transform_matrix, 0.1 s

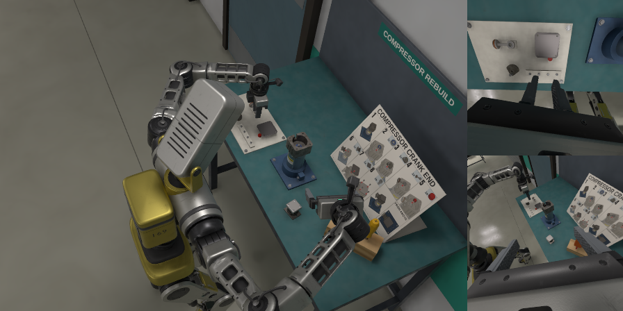R 393 -228 1252, 28 76 -59, 94 -34 0, 110. L 471 346 953, 0 0 -100, -20 -98 0, 28. Base. Camera -154 -715 2343, 26 52 -81, 91 -41 3
right matrix: 0.200 0.939 0.279 0.393 0.552 -0.343 0.760 -0.228 0.809 0.002 -0.587 1.252; gripper: 0.110
left matrix: 0.979 -0.203 -0.001 0.471 -0.203 -0.979 0.000 0.346 -0.001 0.000 -1.000 0.953; gripper: 0.028
base: 0.000 0.000 0.000

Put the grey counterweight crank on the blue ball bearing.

right matrix: 0.200 0.939 0.279 0.394 0.552 -0.343 0.760 -0.228 0.809 0.002 -0.588 1.252
left matrix: 0.969 -0.245 -0.001 0.458 -0.245 -0.969 0.000 0.388 -0.001 0.000 -1.000 0.927
